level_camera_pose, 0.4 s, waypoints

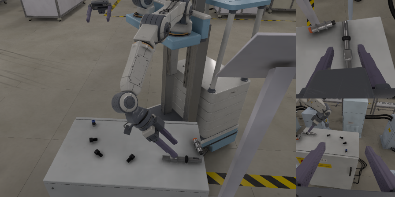R -230 276 1024, 3 35 -94, -100 4 -1, 80. L 88 577 520, 66 75 -7, -11 0 -99, 48. Camera 642, 0 58 82, 100 0 0
R443569506503535406400504499080 L522644380566575493489500401048

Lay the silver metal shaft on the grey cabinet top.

L528656379567574493490500401048
